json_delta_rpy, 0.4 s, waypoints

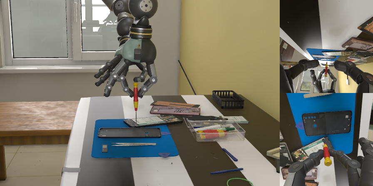R 360 34 805, -8 2 -100, -100 3 8, 5, tips 0 -12 144, 23 78 145, 0 11 146, -23 78 145. L 347 263 786, 0 -71 -70, 100 0 0, 29, tips 0 25 129, 23 -102 129, 0 -22 131, -23 -103 129. Base. Camera 307 -1061 1051, 6 97 -22, 100 -6 0

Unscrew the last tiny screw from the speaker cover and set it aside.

{"right": {"position": {"x": -1.4, "y": -1.5, "z": -0.3}, "rotation": {"roll": 0.6, "pitch": -0.1, "yaw": -52.5}, "grip": 0.00, "thumb": {"thumb_x": 0.0, "thumb_y": 19.6, "thumb_z": -10.0}, "index": {"index_x": 0.0, "index_y": 0.0, "index_z": -0.7}, "middle": {"middle_x": 0.0, "middle_y": -28.3, "middle_z": -15.2}, "ring": {"ring_x": 0.0, "ring_y": -0.3, "ring_z": 0.1}}, "left": {"position": {"x": 0.2, "y": -0.5, "z": 0.1}, "rotation": {"roll": 0.1, "pitch": 0.0, "yaw": 0.0}, "thumb": {"thumb_x": 0.0, "thumb_y": 0.7, "thumb_z": 0.0}, "index": {"index_x": 0.0, "index_y": 0.3, "index_z": 0.2}, "middle": {"middle_x": 0.0, "middle_y": 0.1, "middle_z": -0.1}, "ring": {"ring_x": 0.0, "ring_y": 0.6, "ring_z": 0.6}}}
